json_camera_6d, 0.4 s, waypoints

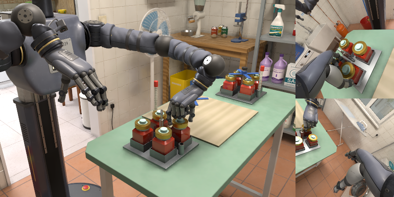R -164 5 681, 1 92 39, 96 9 -26, 96, tips 15 -12 123, 21 106 124, 4 106 125, -13 107 122, -28 104 102. L 116 77 963, 1 92 39, 95 -12 28, 41, tips 17 -8 125, 15 -86 125, 6 -42 70, -10 -41 61, -22 -40 55. Base. Camera 557, -1 -92 -39
{"right": {"position": [-0.164, 0.005, 0.681], "rotation": [0.275, -0.376, 0.885, 0.961, 0.095, -0.259], "gripper": 0.096, "thumb": [0.015, -0.012, 0.123], "index": [0.021, 0.106, 0.124], "middle": [0.004, 0.106, 0.125], "ring": [-0.013, 0.107, 0.122], "little": [-0.028, 0.104, 0.102]}, "left": {"position": [0.116, 0.077, 0.963], "rotation": [-0.303, -0.370, 0.878, 0.953, -0.123, 0.276], "gripper": 0.041, "thumb": [0.017, -0.008, 0.125], "index": [0.015, -0.086, 0.125], "middle": [0.006, -0.042, 0.070], "ring": [-0.010, -0.041, 0.061], "little": [-0.022, -0.040, 0.055]}, "base": [0.000, 0.000, 0.000]}

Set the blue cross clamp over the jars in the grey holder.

{"right": {"position": [-0.164, 0.005, 0.681], "rotation": [0.275, -0.376, 0.885, 0.961, 0.095, -0.259], "gripper": 0.096, "thumb": [0.015, -0.012, 0.123], "index": [0.021, 0.106, 0.124], "middle": [0.004, 0.106, 0.125], "ring": [-0.013, 0.107, 0.122], "little": [-0.028, 0.104, 0.102]}, "left": {"position": [0.115, 0.019, 0.938], "rotation": [-0.303, -0.370, 0.878, 0.953, -0.123, 0.277], "gripper": 0.041, "thumb": [0.016, -0.008, 0.125], "index": [0.014, -0.086, 0.125], "middle": [0.006, -0.043, 0.073], "ring": [-0.010, -0.041, 0.065], "little": [-0.021, -0.040, 0.059]}, "base": [0.000, 0.000, 0.000]}
